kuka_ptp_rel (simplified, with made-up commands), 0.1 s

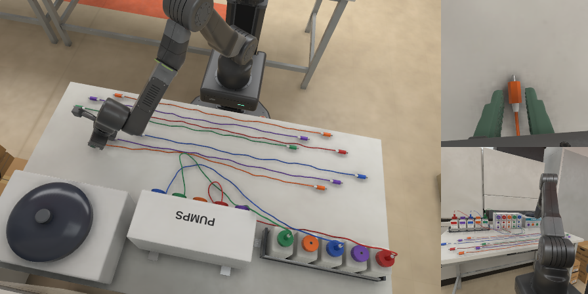R joints 27 46 80 -38 45 85, 546 -408 29, 3 -50 -87, -100 -7 0, 24. Torso joints 347. Base. Camera 967 61 972, -46 -4 -89, -20 98 6

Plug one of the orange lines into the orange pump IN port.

PTP_REL {A1 0.12, A2 0.28, A3 0.02, A4 -0.19, A5 -0.30, A6 0.16}
